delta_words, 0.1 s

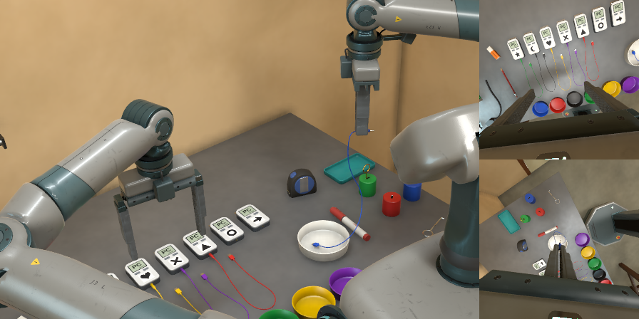R 202 723 1183, 0 100 -1, -5 -1 -100, 5. L -196 818 971, 0 100 0, 90 0 44, 128. Camera 1043, -4 55 83, 100 7 0

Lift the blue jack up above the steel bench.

R left 1 down 14 away 35 ccw 12 close 5 L right 0
